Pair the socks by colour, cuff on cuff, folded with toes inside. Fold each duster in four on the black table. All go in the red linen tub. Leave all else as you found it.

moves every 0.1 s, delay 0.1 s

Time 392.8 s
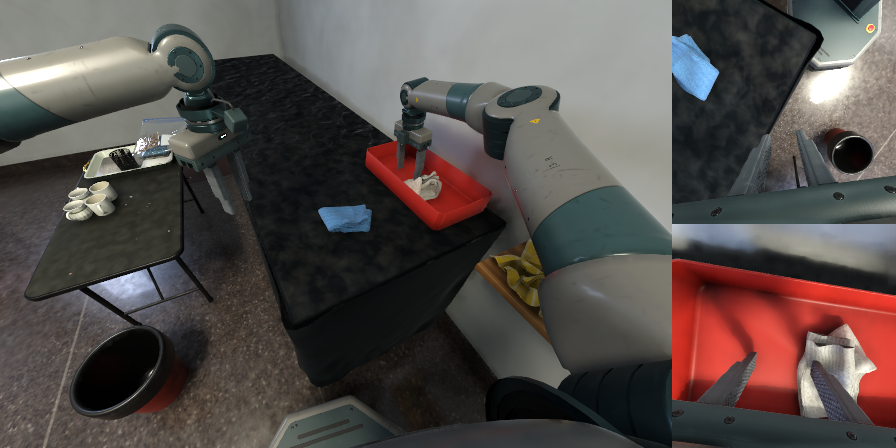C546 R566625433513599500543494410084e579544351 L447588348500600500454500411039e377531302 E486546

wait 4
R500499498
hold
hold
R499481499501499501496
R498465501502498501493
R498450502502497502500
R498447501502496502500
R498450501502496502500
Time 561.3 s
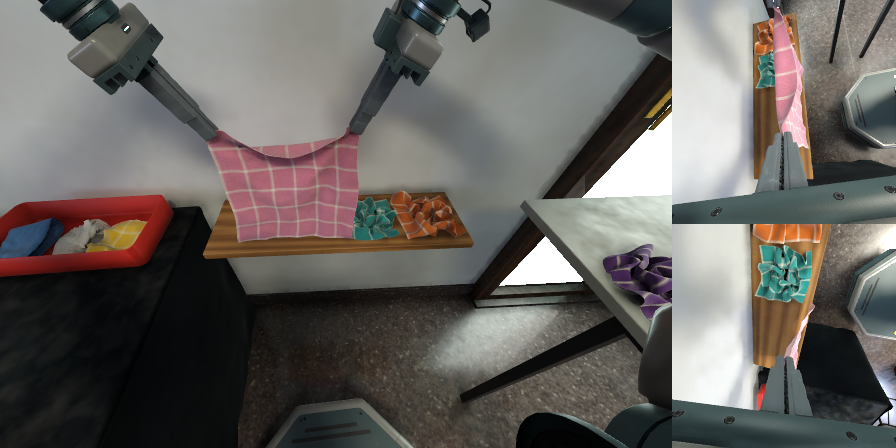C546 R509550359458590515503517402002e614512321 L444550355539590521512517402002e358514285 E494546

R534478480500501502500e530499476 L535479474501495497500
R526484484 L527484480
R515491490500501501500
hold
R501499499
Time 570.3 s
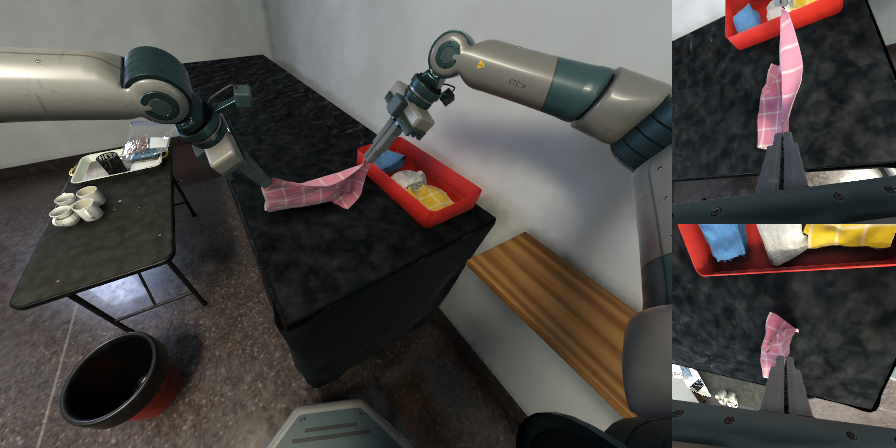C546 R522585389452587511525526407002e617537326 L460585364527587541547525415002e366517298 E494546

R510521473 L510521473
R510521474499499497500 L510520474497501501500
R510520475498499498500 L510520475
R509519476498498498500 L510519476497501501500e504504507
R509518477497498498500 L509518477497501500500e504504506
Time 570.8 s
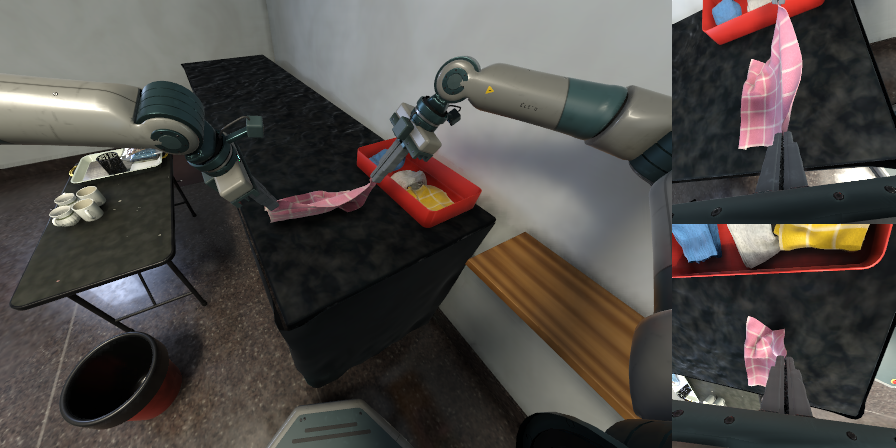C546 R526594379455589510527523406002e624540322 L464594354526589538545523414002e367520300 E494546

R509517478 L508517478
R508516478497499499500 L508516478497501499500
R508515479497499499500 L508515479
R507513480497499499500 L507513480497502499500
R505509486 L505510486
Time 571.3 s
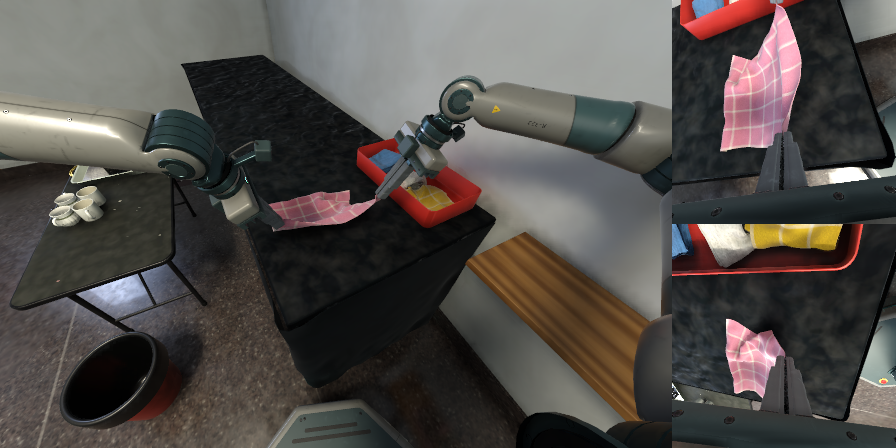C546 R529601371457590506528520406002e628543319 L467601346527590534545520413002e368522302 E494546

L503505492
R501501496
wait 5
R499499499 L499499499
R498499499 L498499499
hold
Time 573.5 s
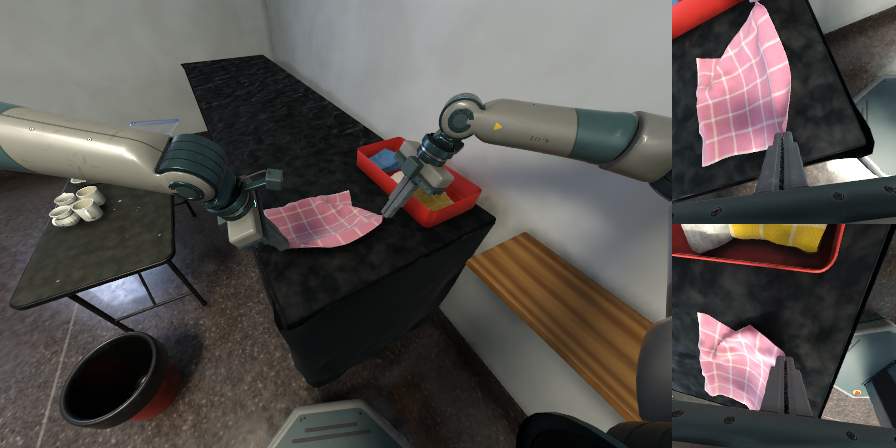C546 R532608362463593500542517411002e630545317 L470608337527593526531518407002e372524306 E494546

R508512480501488494500 L506513480496512505500
R508512481501488494500 L506512481497511505500
R507511482501489495500 L506511482497510504500
R507511483501490495500 L506511482498509504500
R506510482501492496500 L506510482498509504500
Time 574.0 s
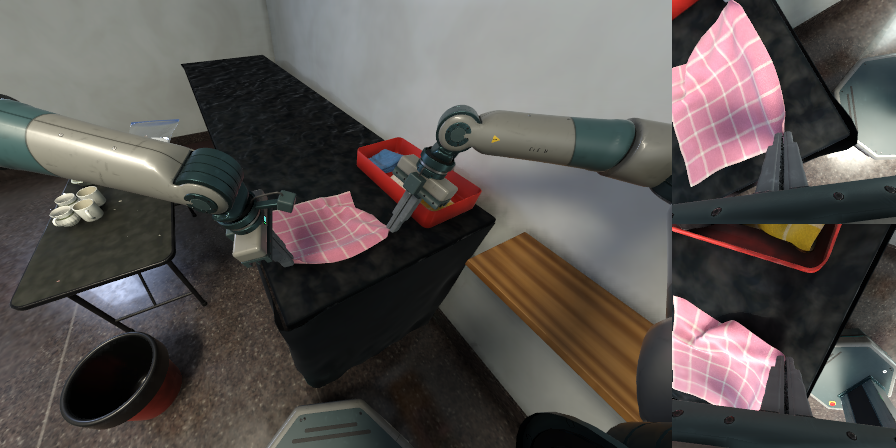C546 R536614354471596496559515420002e631546317 L473614329523596518513515402002e376524310 E494546

R506510482501492496500 L506510482498508504500
R506510483502492496500 L506510483498508504500
R506509484502492496500 L506510484498508504500
R506509484501492496500 L506509484498508504500
R506508485501492496500 L506508485498508503500
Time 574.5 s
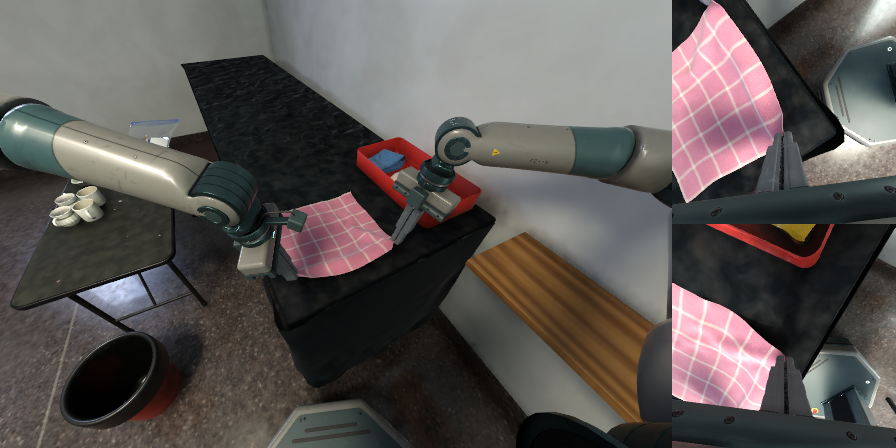C546 R538618348477597495568513428002e631547316 L475618322520597513501513401002e382525314 E494546

R506507485501492496500 L506508485498508503500
R505507486501493496500 L505507486498507503500
R503504490501495497500 L503505489499505503500
hold
R500500497
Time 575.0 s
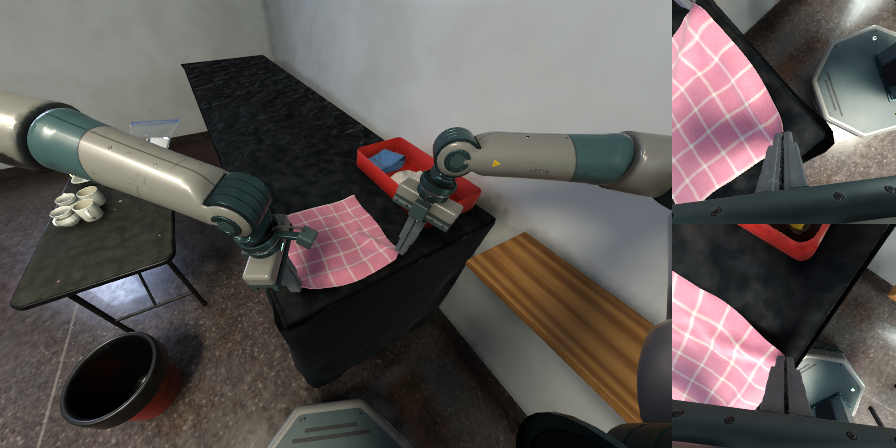C546 R540621343482598495575510434002e632547316 L478621317517598509492510401002e387526317 E494546

L500500498500501500500
hold
L500499499
hold
R499498500 L499498500500499500500
R498492503499503502500 L499492502501496498500
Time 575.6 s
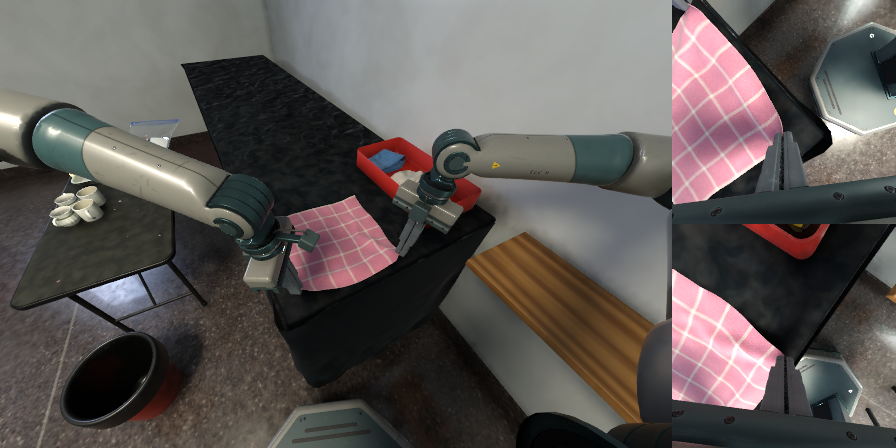C546 R540621342483598495576510435002e631547316 L478621316516598508490510401002e388526318 E494546

R496485506498506503500 L498485505501492496500e488494491
R494479510497509505500 L496479507501489494500e482491486
R493476512496509505500 L495477509501488493500
R492476514496510506500 L494477511501487493500
R492477514496510506500 L494478512501487493500
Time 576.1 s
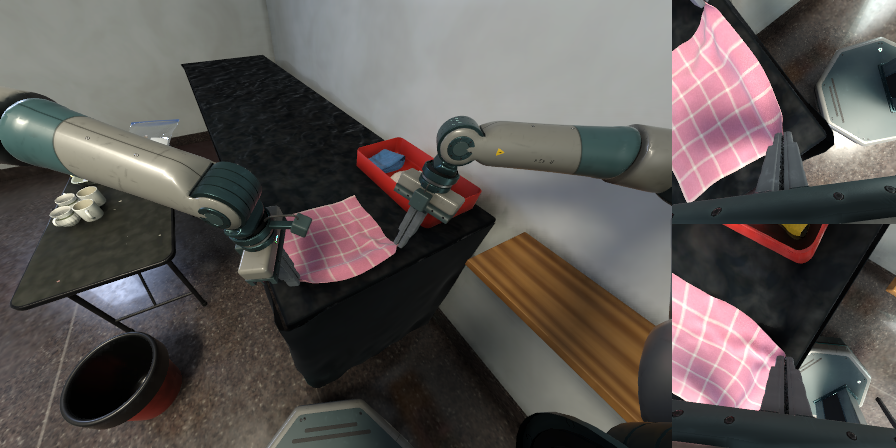C546 R539615345477597493569511429002e632546316 L477616319521597511502511401002e383523314 E494546

R492478515496511506500 L494478513501487493500
R492478516496510505500e496493503 L493478514501487493500
R491479518496510504500e494492505 L492479515501488494500
R491479518496509503500 L491479516500489494500
R490479519496509502500 L491479518499491495500
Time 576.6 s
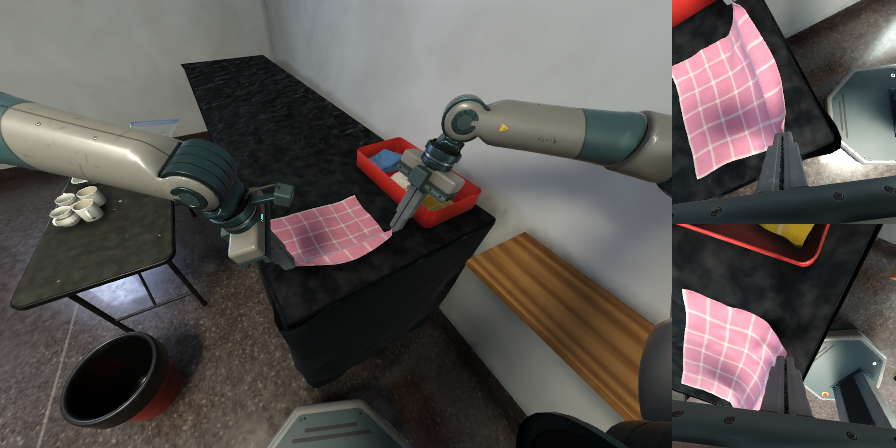C546 R536608351470595491559511420002e631544316 L475608324526595516518511402002e375522308 E494546

R490478520497508502500 L490478520499492495500
R489478522497509502500 L490479522499492496500
R489479523497509502500 L489480523499491496500
R489481523496509502500 L489481524499491496500
R489483524496508502500 L489483524499491496500e490499490
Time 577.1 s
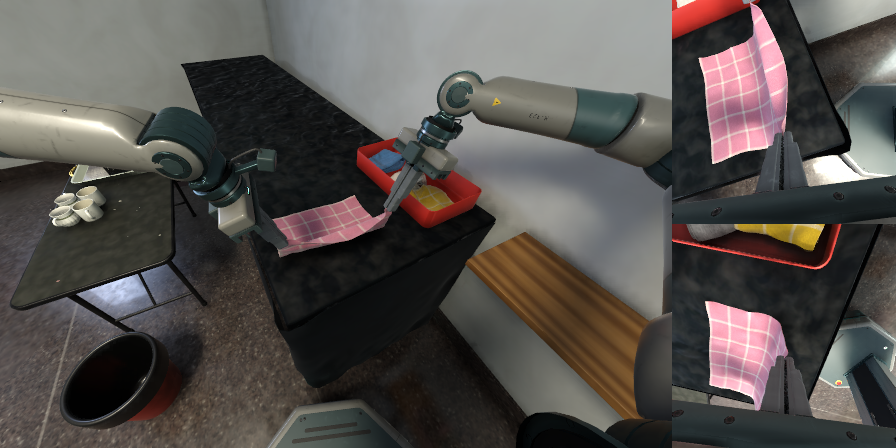C546 R532599360466594490548508413002e627541320 L471600333531593518531508405002e369521302 E494546

R488487524496508502500 L489487525499492496500e491501492
R488490525497508502500 L488490525499492496500e492503493
R488494525497506501500 L488494525499495496500e493505495
R489496525497503500500 L488496524498497497500e496509499
R489498525497500499500 L488498525497500498500e498510502
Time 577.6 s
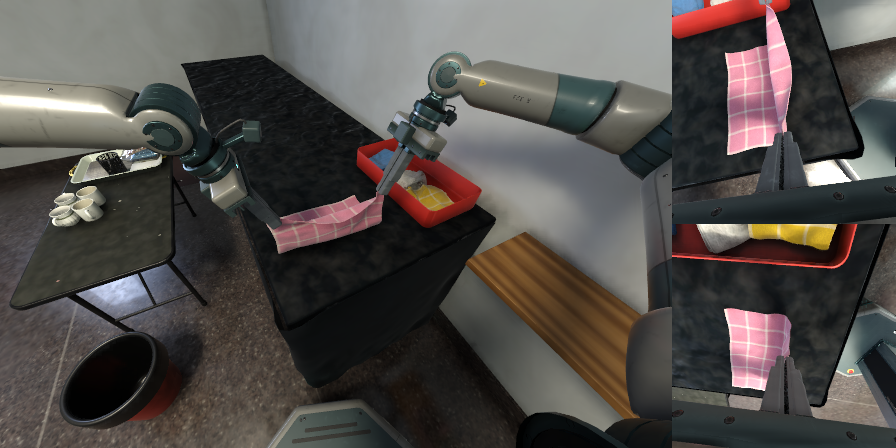C546 R528595369463592489540505408002e621539325 L467595342533592519541504409002e366521299 E494546

R489499523497499498500 L489499524497501498500e499511503
R491499517 L492499518
hold
R498499503500500500500 L498499503500500500500
R500499499500500500500
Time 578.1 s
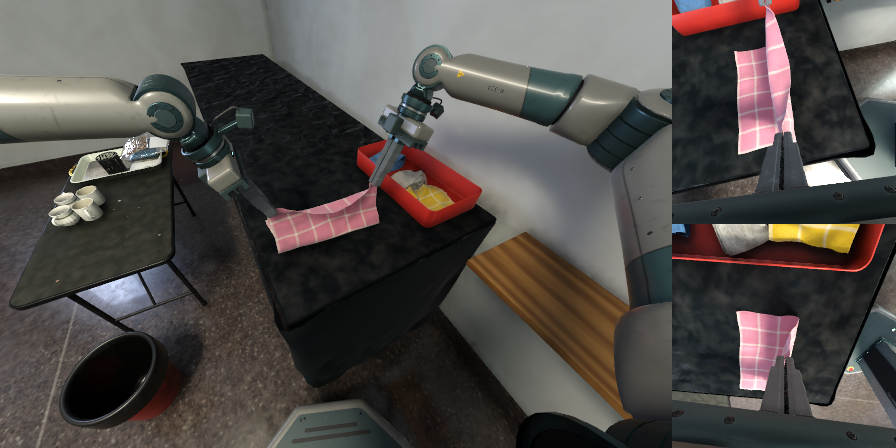C546 R525595377464592485540500408002e612539330 L463595350536592516540500408002e365524299 E494546

hold
hold
hold
hold
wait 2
R497505505499504499500 L496505505498497500500
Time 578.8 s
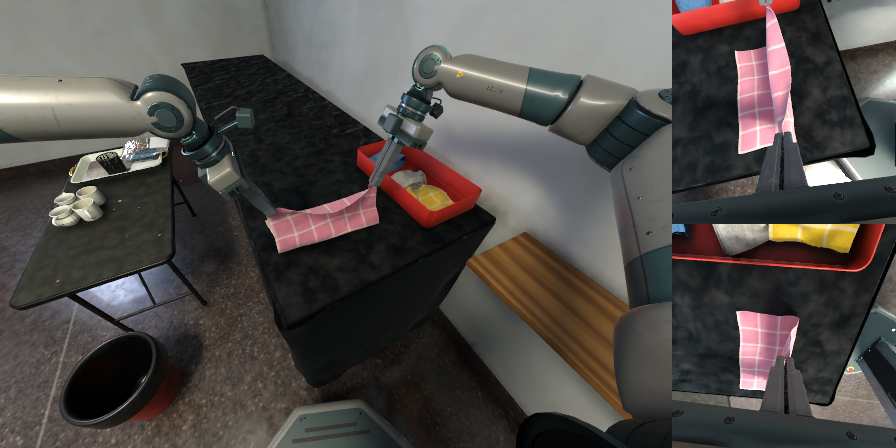C546 R525595377464592485540500408002e612539330 L463595351536592516540500408002e365524299 E494546

R494511510499507498500 L492511511497494501500
R492517515498511497500 L488517516496492501500
R491519516498512496500 L487519518496491501500
R492518516499513496500e482502510 L487519517497490501500
R492518515499513496500e483502509 L488518516497490502500
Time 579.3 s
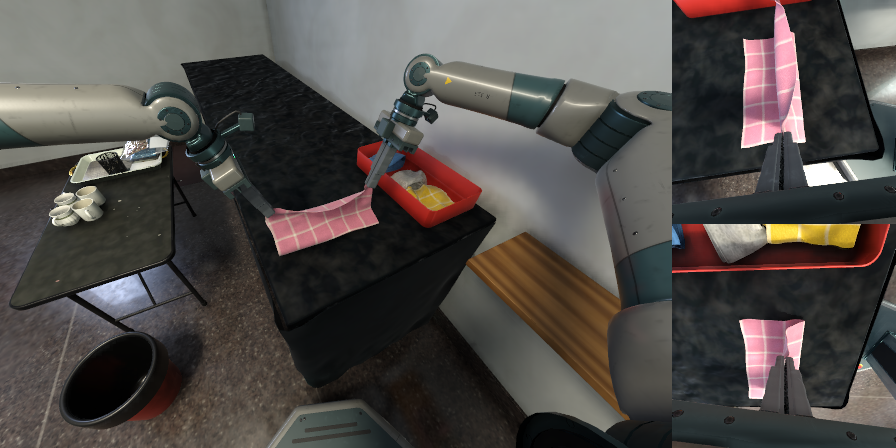C546 R522600382466593486530497405002e608540332 L460600355534593515548497412002e366526300 E494546

R493517514499513495500e482501509 L489518515496489502500
R493517514498512494500e480503509 L491518514494489503500
R494517513498512494500e477502511 L493517513494488503500
R495517513498512493500 L494517513493488503500
R495517513498512493500 L494516512494488503500
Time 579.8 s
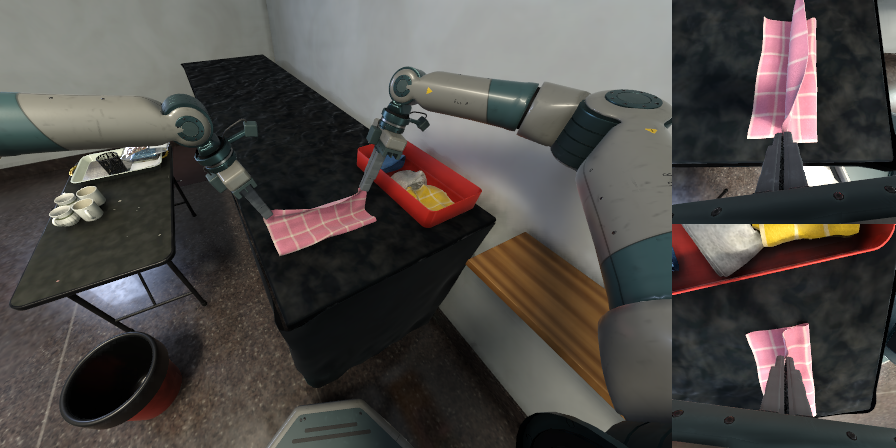C546 R520607387470595489515493401002e602541335 L456607361529595513559493419002e368528304 E494546

R495516512498512493500 L495516512494488503500
R495516512498512493500 L496516512494488504500
R495516512498512493500 L496516512493488504500
R495516512498513492500 L496516513493487504500e519503516
R494516512497513492500 L495516513492487503500e519504516
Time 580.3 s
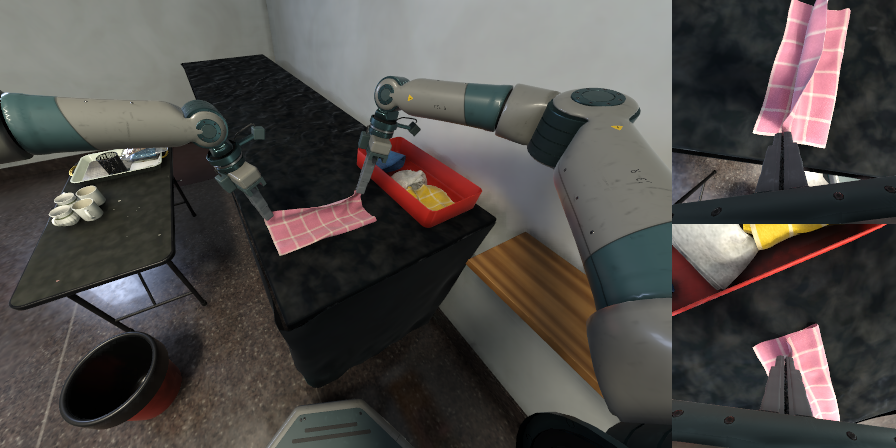C546 R518614393478597490497489401002e593541339 L454614367523597508572489432002e373530308 E494546

R494516512497513491500 L494516513492487504500
R494517512497513491500 L494516512492486504500
R494516512497513491500 L495516512492486504500
R496515511497513491500 L495516511492487503500
R496514510498512492500 L496514510493489503500
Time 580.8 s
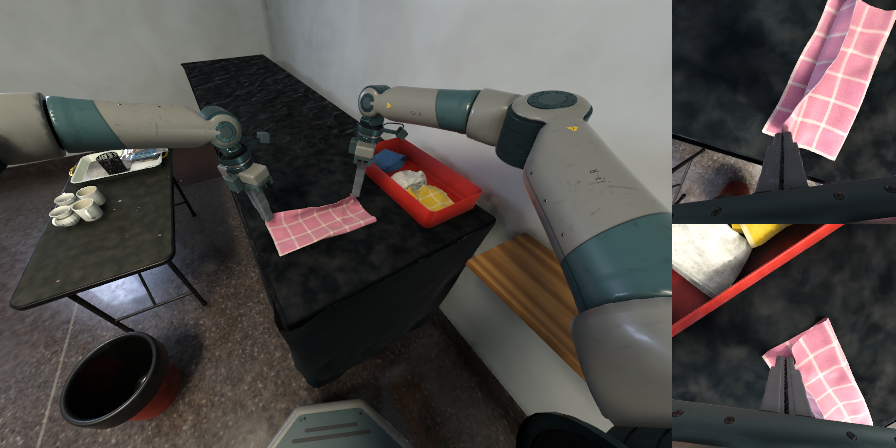C546 R515621398487598488478485404002e582543342 L452621372517599501584486448002e380532314 E494546

R496513509498510494500 L496513509494490503500
R497513507499509495500 L497513507495492503500
R498511506499508496500 L497511505496492502500
R498508503 L498508504
R499503501500503498500
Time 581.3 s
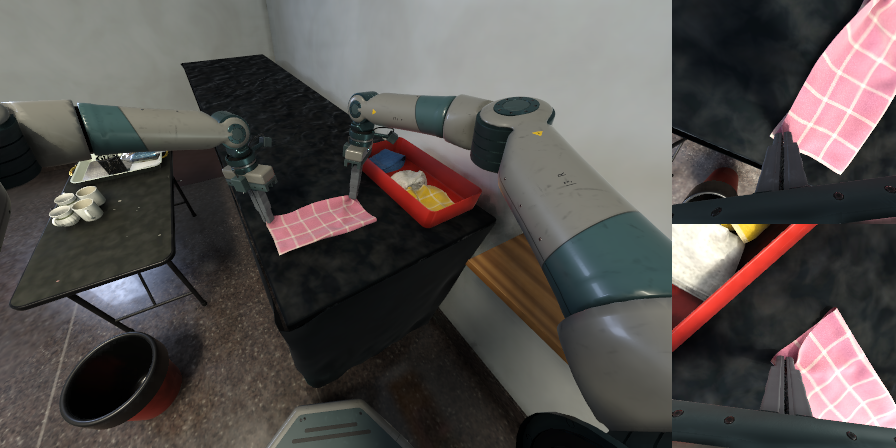C546 R514626401493599486465485408002e572546344 L451626375514599495590485459002e385535318 E494546

L500501500
hold
hold
R501500501503500499510 L499500500501500502507
R501501502506500497514 L498500500501500504514
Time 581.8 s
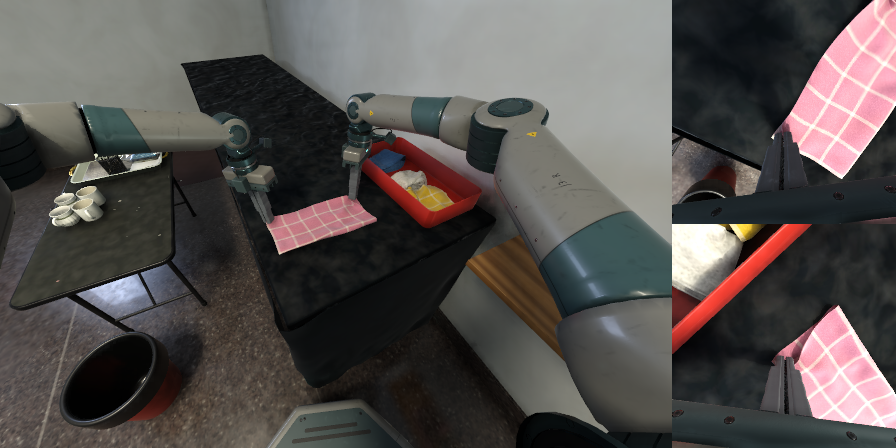C546 R514627402494599487462485408004e570546344 L451627376514599494591485461002e386536318 E494546

R502501504509500496500 L496500501502500505500
R503500504510500496508 L495500501502500506508
R503500505510500496500 L494500501502500506500
R503500505510500497500 L493500502502500505500
R504500507 L492500503502500504500
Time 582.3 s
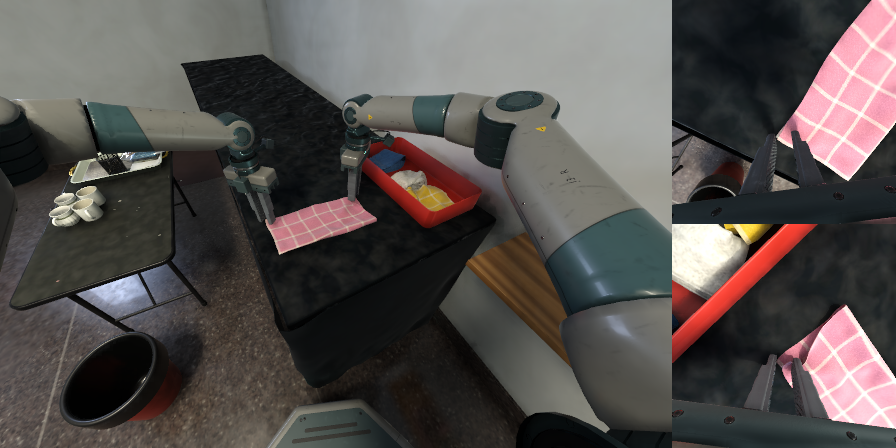C546 R514628404499600498462498407024e572544344 L449628376507600497592492461024e388535319 E494546

R505500508 L491500503
R505500511502500499500 L489500504e500501500
R506500512 L486500505e498501499
R506500514 L485500505
R506499513 L485499505
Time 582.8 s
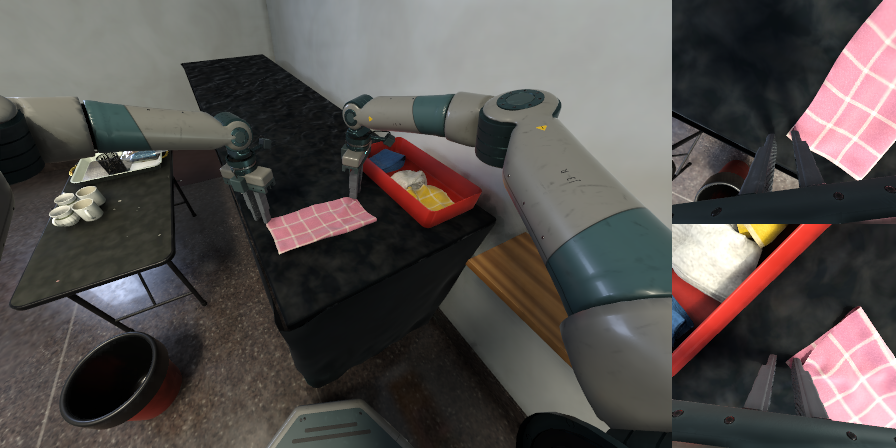C546 R516628408501600503462503407024e572543344 L445628378505600498592495461024e388534319 E494546

R505499512 L488499504
R504498509 L491498503
R503492505 L495492501
R502484502 L498484500
R501471500 L500471500
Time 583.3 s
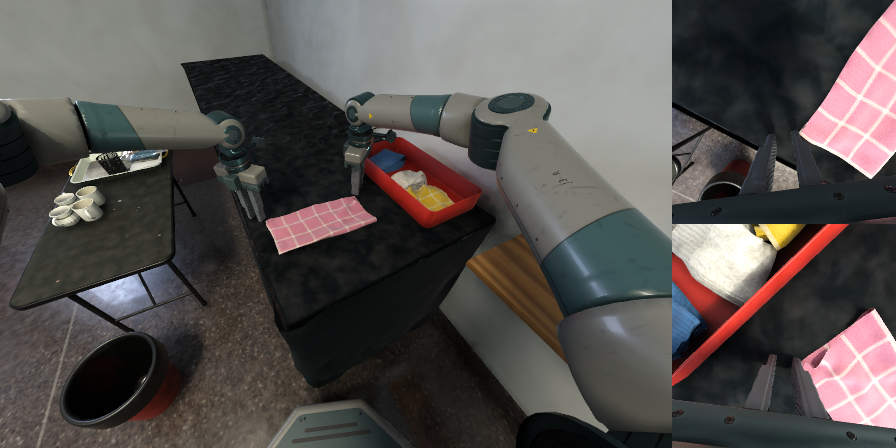C546 R518627412501600503462503407024e570545344 L441628380505600498592495461024e386534318 E494546

R501461499 L500461499
R500456498 L500457499e502480496
R500458498 L500457499e503479496
R500464498500502500500 L499464497500503500500
R500470499499505500503 L498469495500506501503
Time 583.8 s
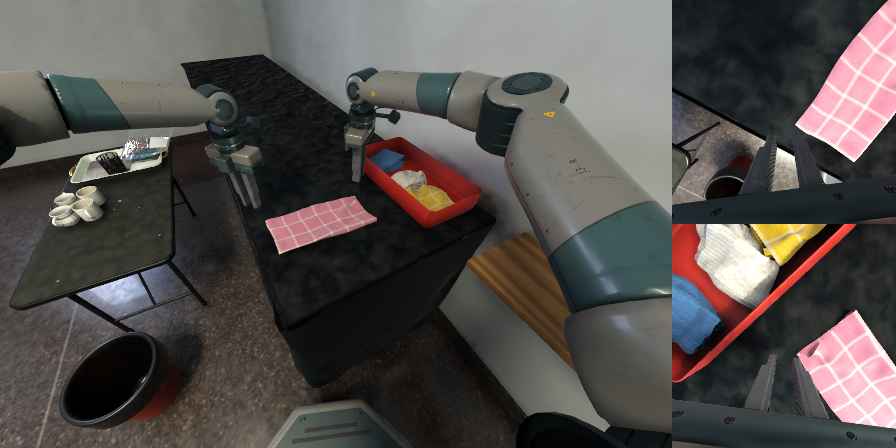C546 R518615412501600503462503408024e571537343 L440615380505600498592495461024e385528316 E494546

R500474498499507500500 L496474491500508501500
R499476497499508501500 L494476487501509501500
R499478496500508501500 L490478481501509501500
R499478495500508500500 L487479477501510501500
R498479495500508500500 L485480472500510501500
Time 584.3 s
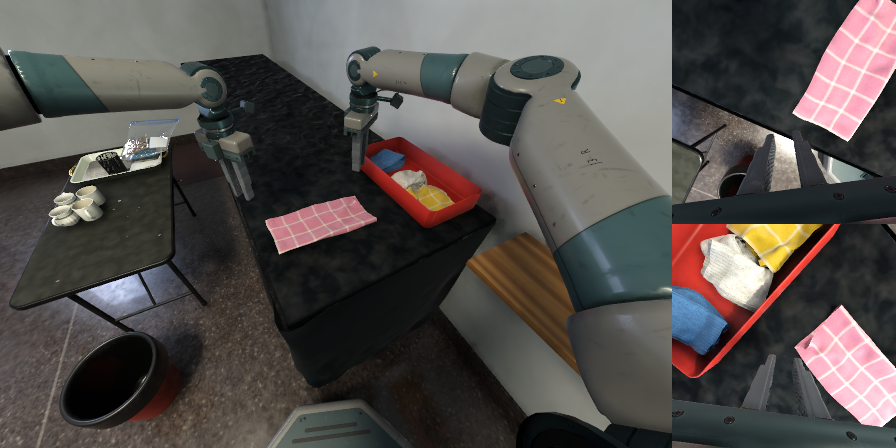C546 R518604411501600502454502411027e570532343 L438604376504600499587496452027e382522312 E494546

R497481495499509500503 L482481468500510501503e478489479
R497482494499509501500 L480482463500510501500e475489475
R497483494499509501500 L478483459500510501500e472489471
R497484493500508501500 L475485455500509501500
R496486493500508500500 L473486452500509501503
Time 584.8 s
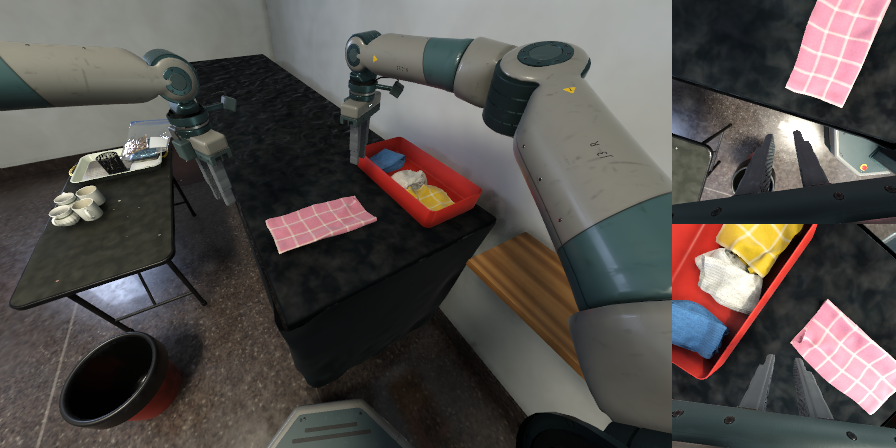C546 R516597410500600501445501417030e569528342 L432597365502600499581498441030e373517303 E494546

R496489492499508500500 L471489448500509501500
R495491492499508500503 L470490446500510501500
R495493492499508500500 L469493442500510501500
R495494492500508501500 L470495443500509501500e465506454
L477497457500507501500
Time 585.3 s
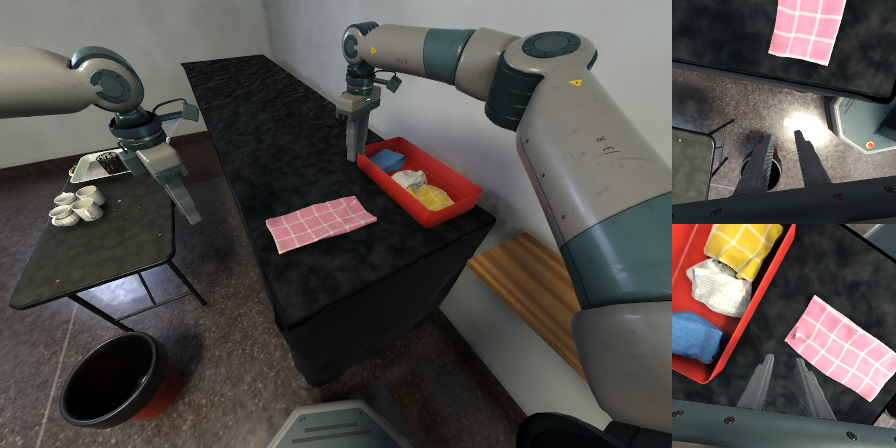C546 R514593407500600500435500424033e569526341 L419593343501600500572500430033e358517287 E494546

L487498474
hold
hold
hold
hold
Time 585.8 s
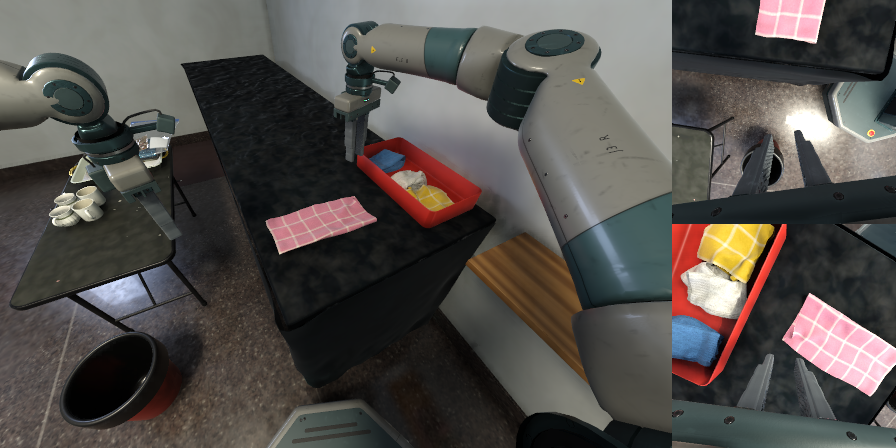C546 R514593407500600500432500426033e570525341 L414593335500600501568500427033e351519277 E494546

hold
hold
R502499499 L502498500
hold
R502499498
R502499498
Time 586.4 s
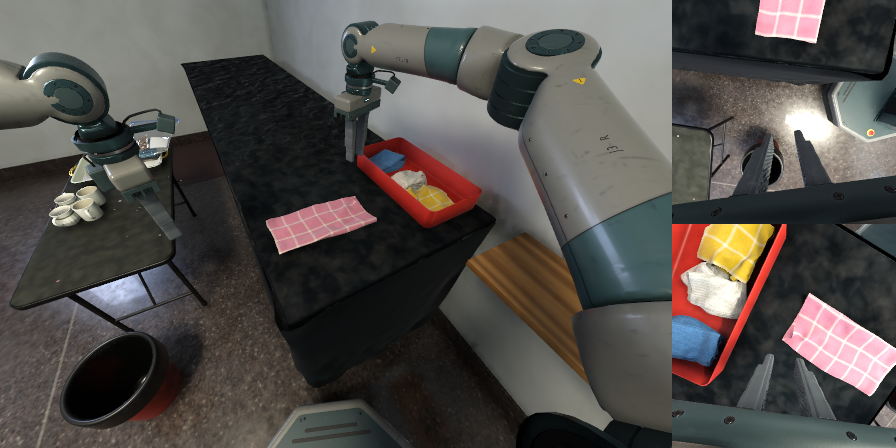C546 R514593407500600500432500426033e570525341 L414593335500600500568500427033e351518278 E494546

hold
hold
hold
R484501486500502499500
R467504473500504499500e485493499
R452506462501506499500e481492499
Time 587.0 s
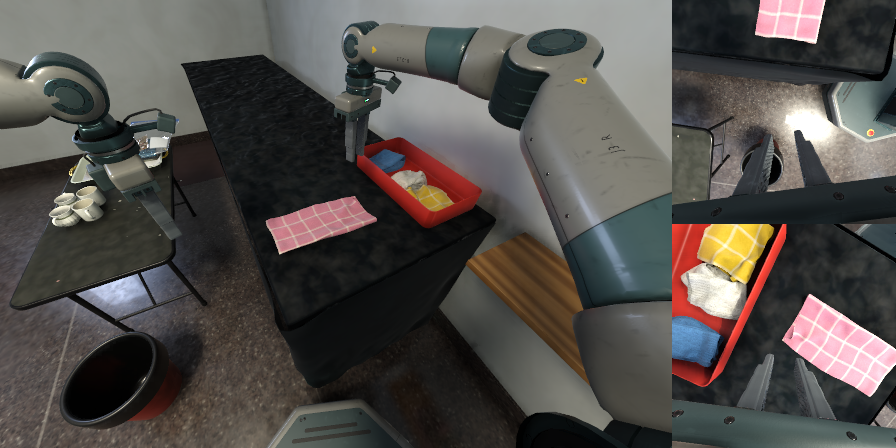C546 R513593406500600500432500427033e570525341 L414593335500600500568500427033e351518278 E494546

R448507458501507499500e477492499
R448509458501507499500
R451510460500507499500
R453511462500507499500
R456512464500507499500
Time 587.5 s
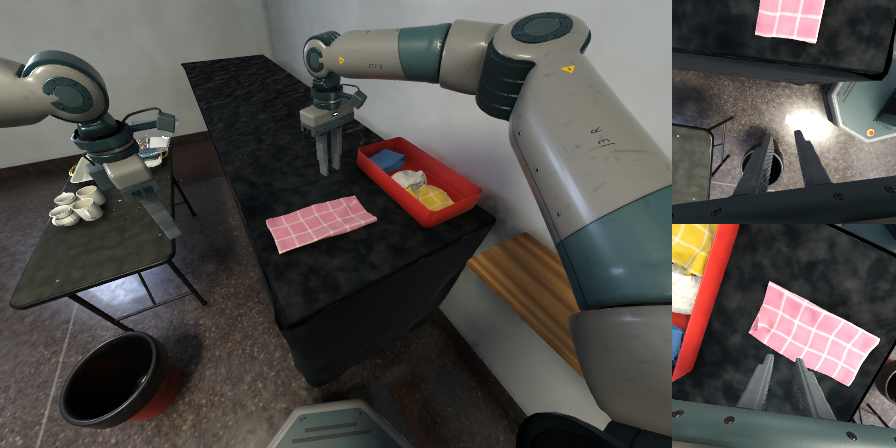C546 R496595393502600502427502432033e562521341 L415592335500600500568500427033e351518278 E494546

R458512465501506500500
R460513467501506500500
R463514469501506499500
R465515471501507499500
R468515474501507499500
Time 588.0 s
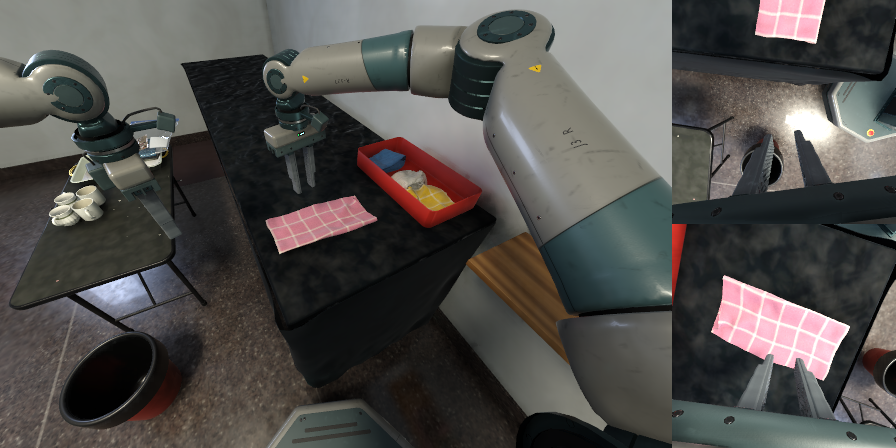C546 R479600380503600502421504439033e551521340 L415592335500600500568500427033e351518278 E494546

R471516476501507499500
R474516478501506499500
R477517480501506500500
R479517483501507500500
R482517485501507499500
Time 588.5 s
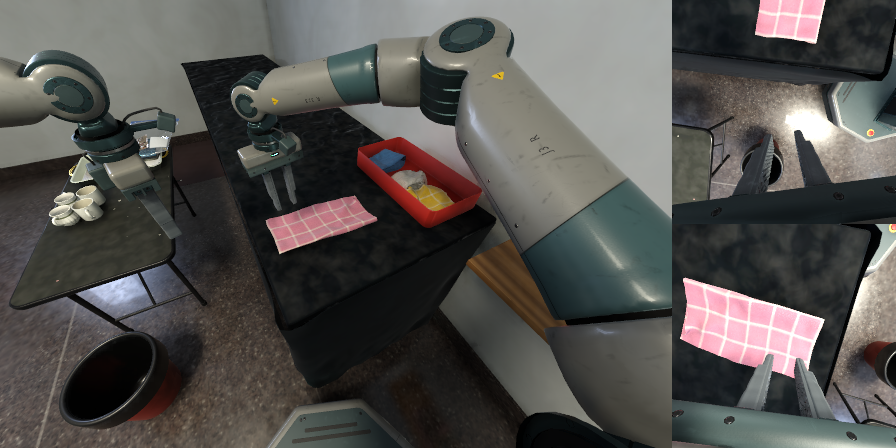C546 R467607370506600503416506446033e541523340 L415592335500600500568500427033e352518278 E494546

R486517488501507499500
R488518490501506499500
R491520492
R493522493
R494524494500501500500
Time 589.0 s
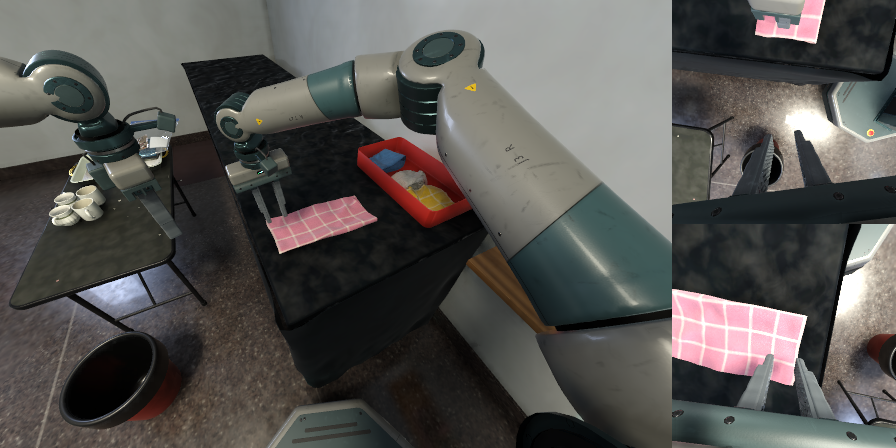C546 R460614366507600504411508454033e534526339 L415592335500600500568500427033e352518278 E494546

R496525495
R497525496e491515501
R498523498
R499520498
R500516499
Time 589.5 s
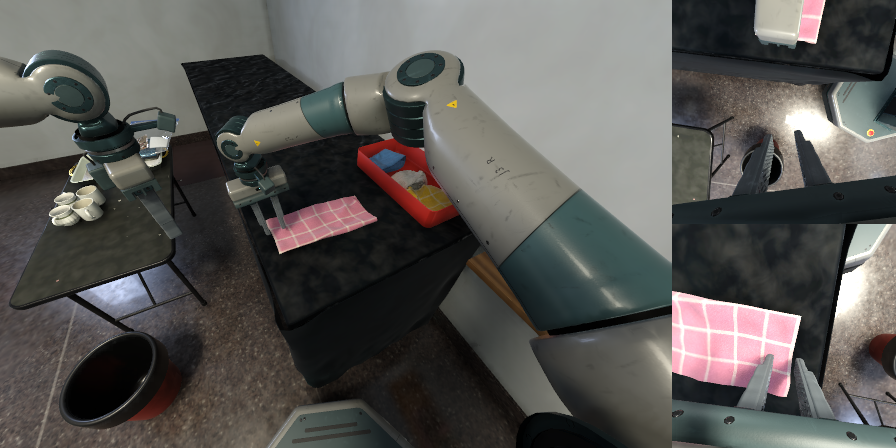C546 R458624364508600503411508455033e531531340 L415592335500600500568500427033e352518278 E494546

R500513499
R501509499
R501505499
hold
R502502499500500500496 L501499499
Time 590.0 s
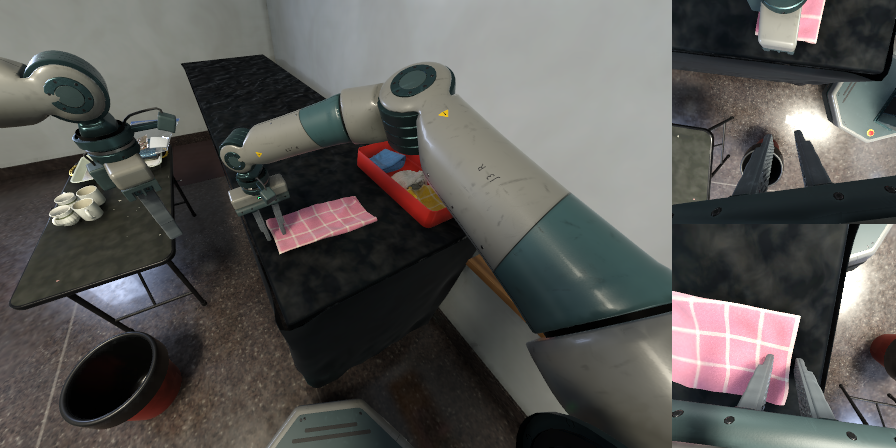C546 R457629364507600504411508455032e530534340 L415592335500600500568500427033e352518278 E494546

hold
R502502500
hold
R503501500500500500495
R503501501
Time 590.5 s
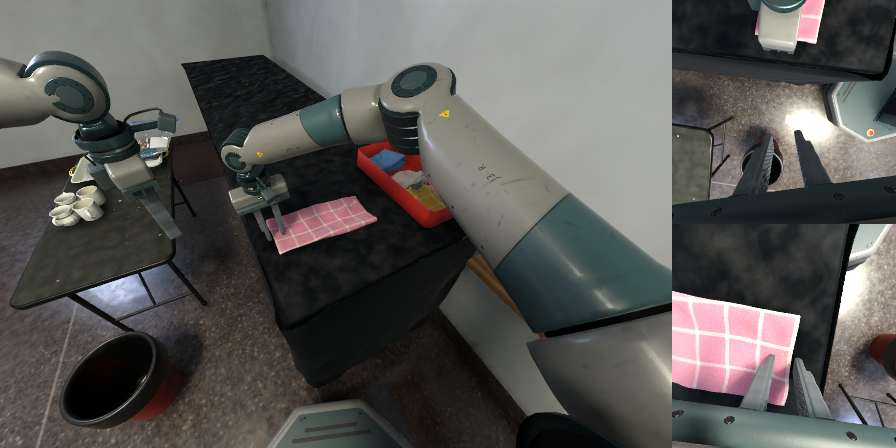C546 R457629364507600503411508455029e531534340 L415593335500600500568500427033e352518278 E494546

R504501501500500500493
R505501502
R506501501501500500494
R506501501
R506501501500500500494
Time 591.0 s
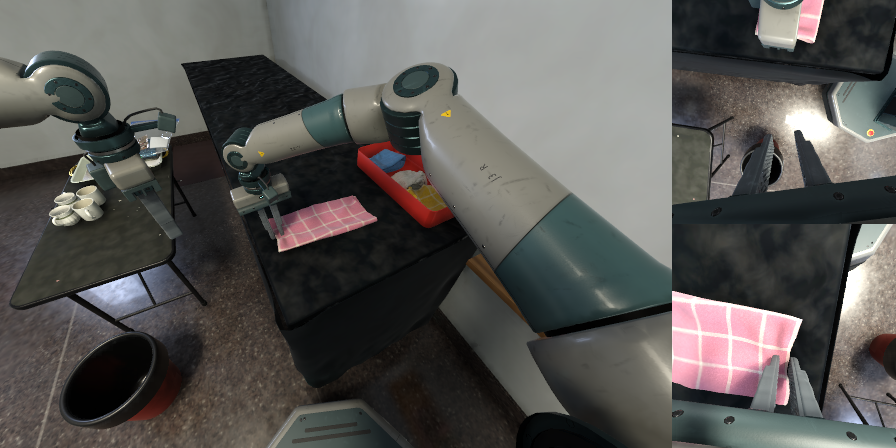C546 R458629364507600503411508455015e531534340 L415593335500600500568500427033e352518278 E494546

R506501502
R506502502500500499496
R506502501
R504502500
R504502499500500500495
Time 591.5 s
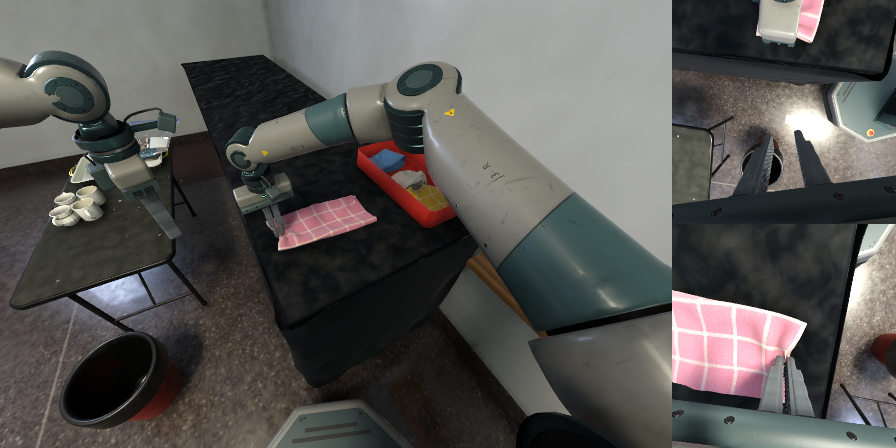C546 R459629365507600504411508455004e532534341 L415592335500600500568500427033e352518278 E494546

hold
hold
R503502500
hold
hold
R503498499499500501500
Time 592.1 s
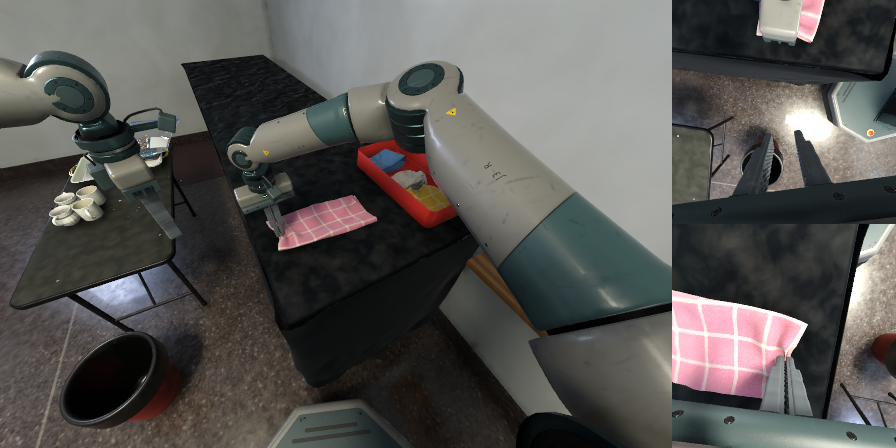C546 R460629365507600504411508455002e533534341 L415593335500600500568500427033e352518278 E494546

R503495499499500502510
R502494499499500502509
R500494498499500502509
R498495496
R496497495500500501514
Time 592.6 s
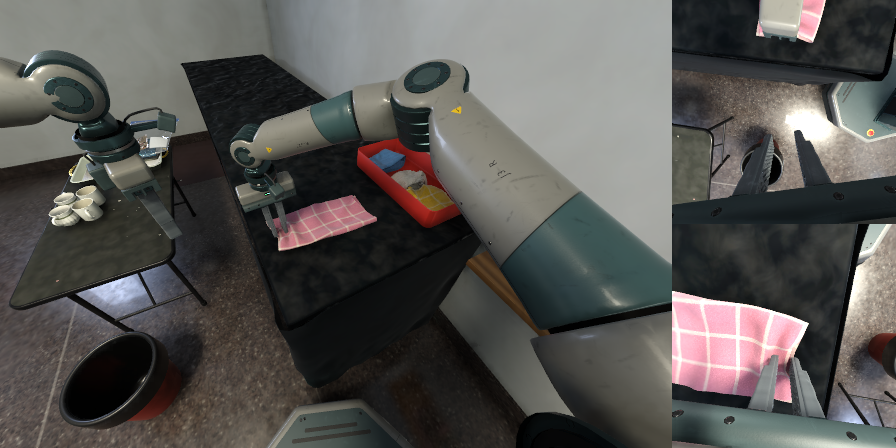C546 R460628365505600502411505455021e535534341 L415592335500600500568500427033e352518278 E494546

R495498494
R495498494500500500511
R496498494
hold
R499501497
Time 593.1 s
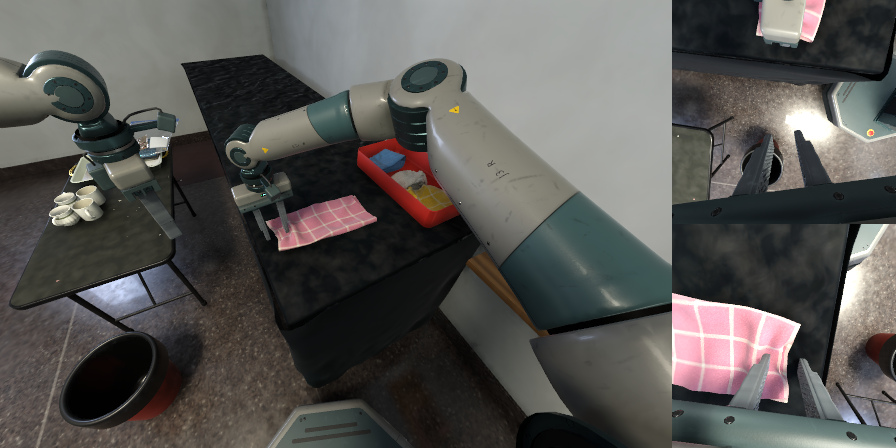C546 R458628363505600502411505455043e534533341 L415592335500600500568500427033e352518278 E494546

R500504498
R501507499
R501508499
hold
hold
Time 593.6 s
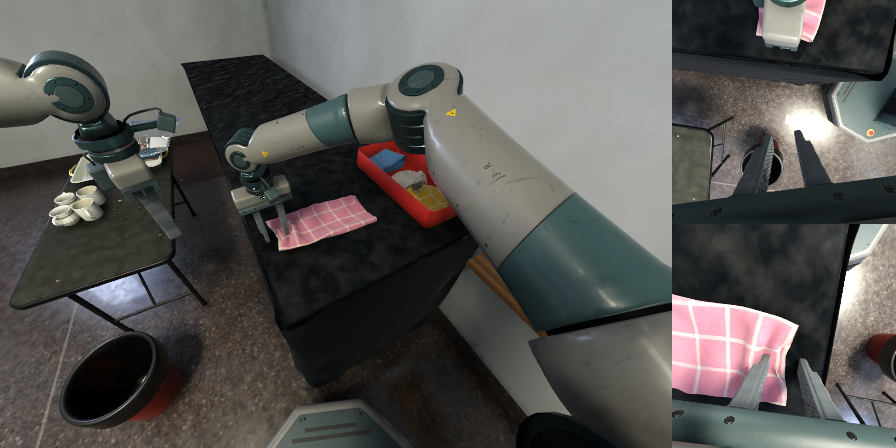C546 R458630363505600502411505455043e533534341 L415592335500600500568500427033e352518278 E494546

hold
hold
R503503500500500500495
R504503501500500500490
R506502502
R506502502500500500495
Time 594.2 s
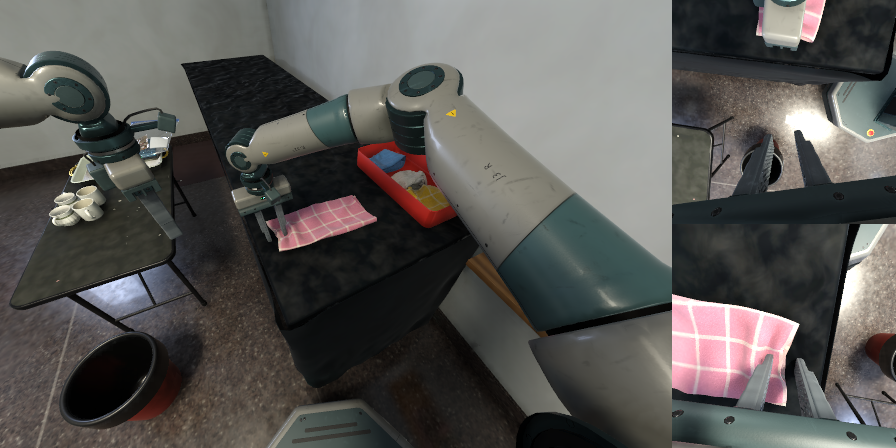C546 R458630363504600502411505455034e533535341 L415593335500600500568500427033e352518278 E494546

R507502502
R506502502500500500496
R507502502
R506503502500500500496
R506503501
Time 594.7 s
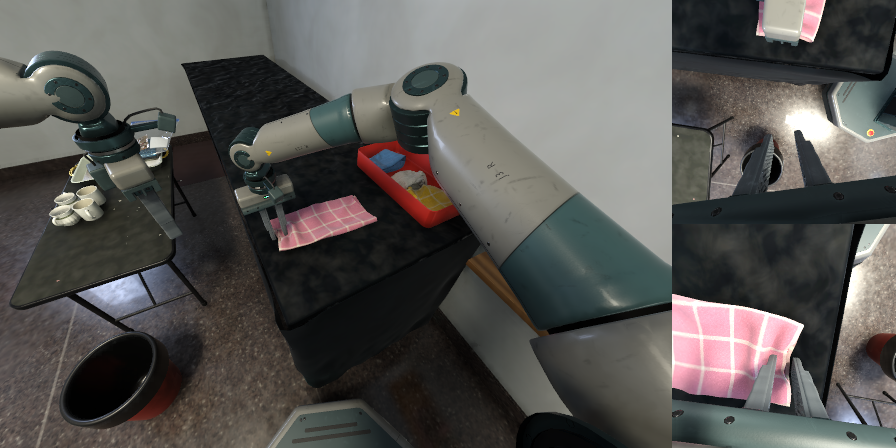C546 R460630364504600502411505456023e535535341 L415593335500600500568500427033e352518278 E494546

R505503501500500500493
R505503501
R505503501500500500495
R506503501
R505503500500500499496
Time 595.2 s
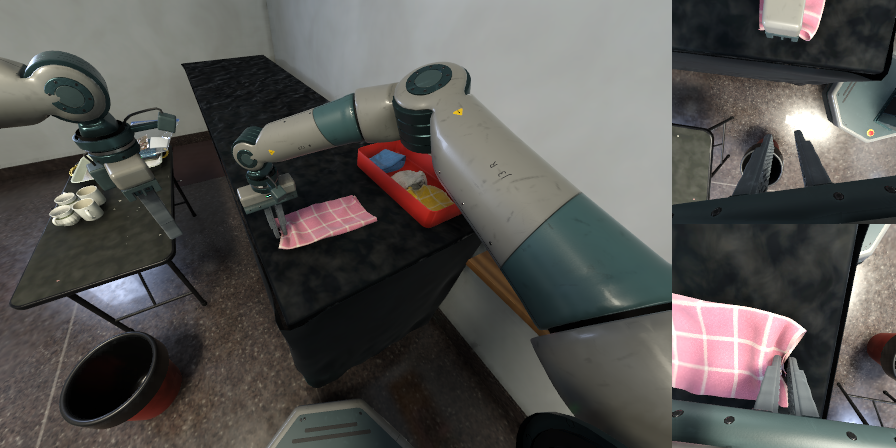C546 R461629365504600502410505456010e536534342 L415593335500600500568500427033e352518278 E494546

R505503500
hold
hold
R504503499
hold
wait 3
